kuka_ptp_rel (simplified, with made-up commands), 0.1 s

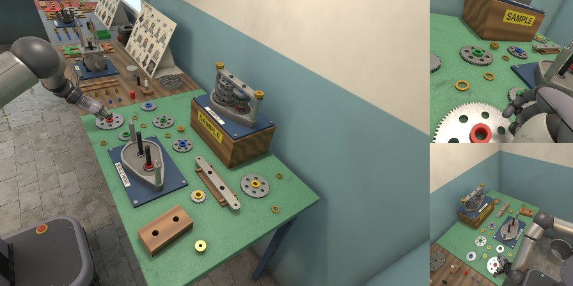R joints 115 -14 56 97 79 79 -1, 457 129 42, 38 25 -89, 51 -86 -2, 23, tips 14 15 90, 13 64 92, 5 37 63, -8 34 56. Torso joints 661. Base. Camera 343 -725 636, 46 59 -67, 83 -54 10

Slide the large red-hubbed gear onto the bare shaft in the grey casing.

GRIP(23.2)
